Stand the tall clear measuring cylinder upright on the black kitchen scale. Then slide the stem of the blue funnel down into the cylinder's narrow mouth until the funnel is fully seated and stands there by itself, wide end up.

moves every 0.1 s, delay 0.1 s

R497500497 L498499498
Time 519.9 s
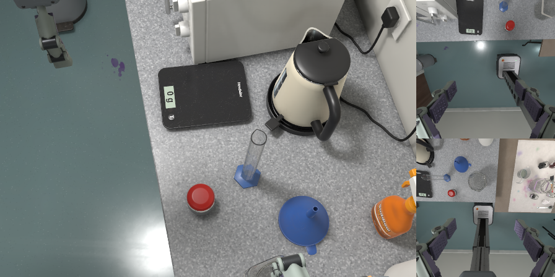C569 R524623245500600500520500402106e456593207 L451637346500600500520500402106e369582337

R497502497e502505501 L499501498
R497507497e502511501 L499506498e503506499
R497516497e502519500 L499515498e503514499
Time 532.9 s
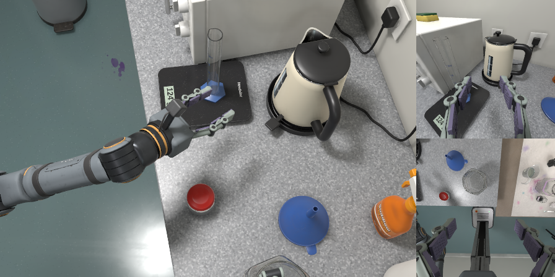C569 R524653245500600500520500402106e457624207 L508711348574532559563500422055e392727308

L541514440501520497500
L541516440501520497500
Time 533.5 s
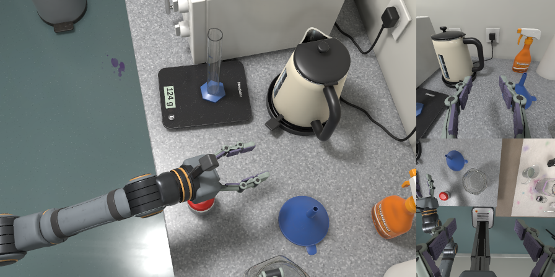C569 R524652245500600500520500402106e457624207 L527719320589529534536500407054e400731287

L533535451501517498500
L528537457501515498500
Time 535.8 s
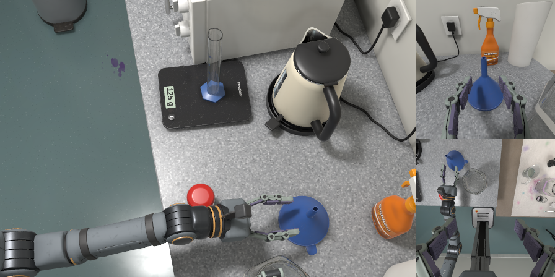C569 R524652245500600500520500402106e457624207 L545739300596525511512500401054e409728279

L531505504500500500485
L524504503
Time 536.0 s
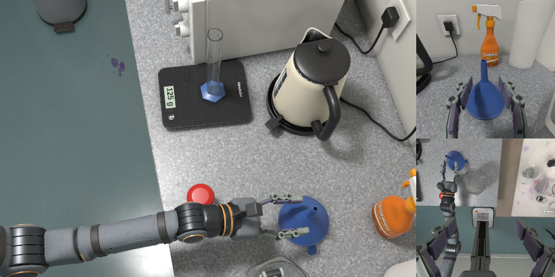C569 R524652245500600500520500402106e457624207 L551740301596525511511500401049e414725280

R496500498 L516502502
hold
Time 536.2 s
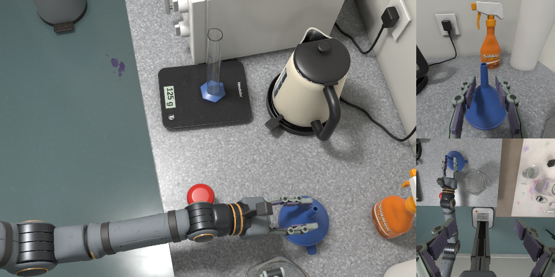C569 R524653245500600500520500402106e457624207 L555741301596525511511500401039e419722281

hold
hold
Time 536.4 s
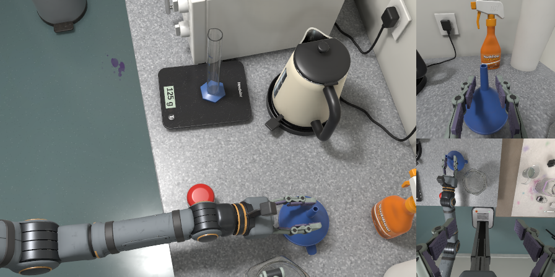C569 R524652245500600500520500402106e457624207 L556741301596525511512500401039e421721282

L500498499500500500460
L499499499
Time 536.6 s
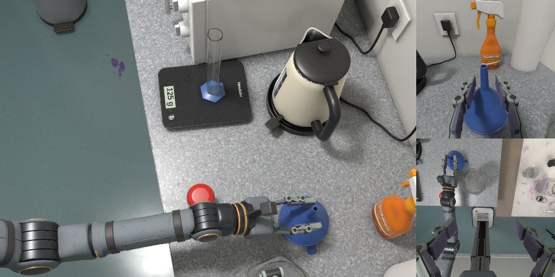C569 R524652245500600500520500402106e457624207 L557741301596525511512500401039e421721282

hold
L499499499
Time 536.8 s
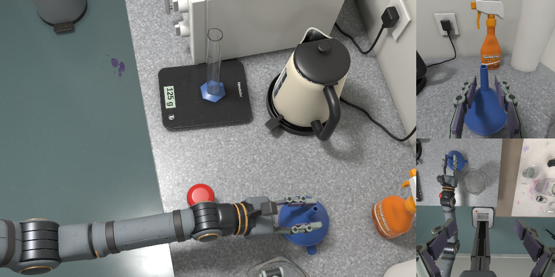C569 R524653245500600500520500402106e457624207 L557741301596525511512500401032e421721282

hold
hold
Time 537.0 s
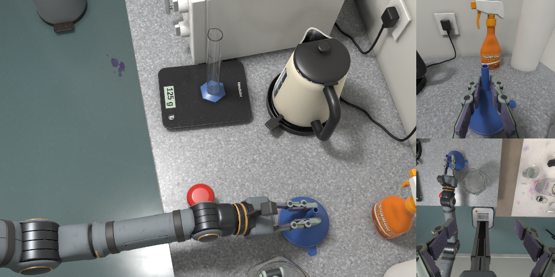C569 R524653245500600500520500402106e457624207 L557741301596526511512500401017e421721282

hold
hold
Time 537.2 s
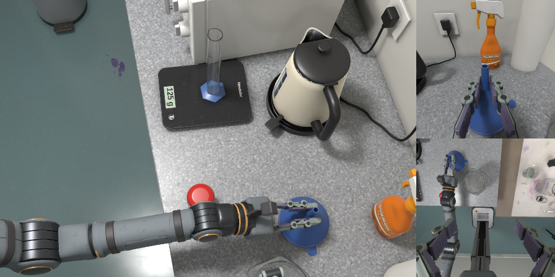C569 R524652245500600500520500402106e457624207 L557741301596526511512500401017e421721282

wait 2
L498494499
L498489499501500500500
L498479500504500500500
